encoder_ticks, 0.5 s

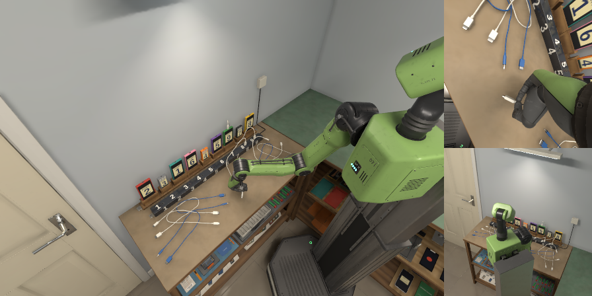R joints 9 13 92 -100 21, 417 -278 34, -54 5 -84, 74 -44 -50, 0, tips 17 38 107, 19 53 109, 7 43 65, -10 41 57. Torso joints 854. Base. Camera 600 373 1041, -9 -69 -72, -99 15 -3
2156,2202,3095,909,2290,0,17,38,107,19,53,109,7,43,65,-10,41,57,854,0,0,2048

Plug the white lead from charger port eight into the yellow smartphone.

2160,2204,3111,886,2288,0,21,59,92,24,33,92,7,45,63,-10,43,55,854,0,0,2048
